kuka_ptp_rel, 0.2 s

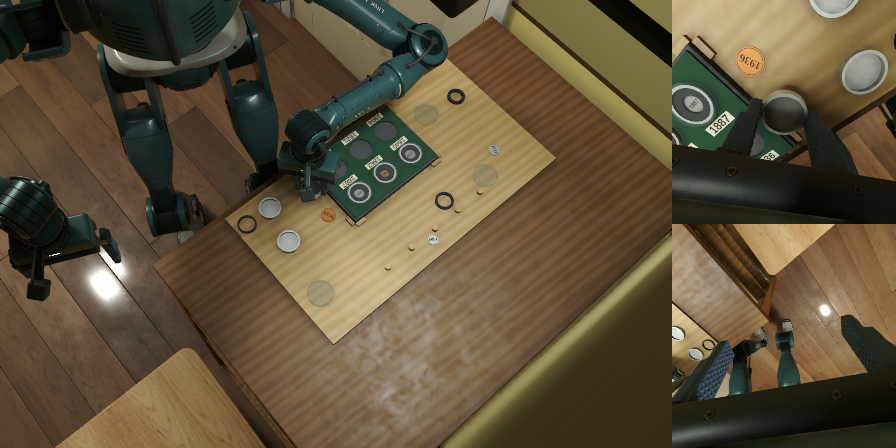R joints 105 40 -87 84 -79 104 -135, 509 -219 1094, 0 0 -100, 0 -100 0, 110. L joints 46 48 -59 123 64 -101 35, 360 191 856, 1 1 -100, -50 -87 -1, 44. Torso joints 384. Base. Camera 981 52 2141, -38 12 -92, 27 96 1

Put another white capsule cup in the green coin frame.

R: PTP_REL {A1 0.03, A2 -0.01, A3 0.01, A4 0.05, A5 0.01, A6 0.02, A7 0.06}
L: PTP_REL {A1 -1.91, A2 8.39, A3 3.22, A4 5.04, A5 3.47, A6 1.76, A7 -2.15}
L: GRIP(38.3)
